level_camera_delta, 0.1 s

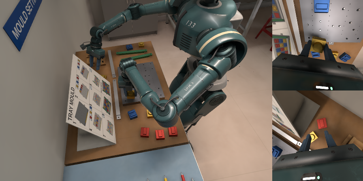R -305 734 839, -23 91 -33, -81 1 58, 46. L -74 751 618, 0 100 0, 100 0 -5, 41. Base. Camera 832, -5 76 65, 100 6 0

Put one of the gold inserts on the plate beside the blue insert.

R465511483500499501500 L499504541501481499490 B500500500
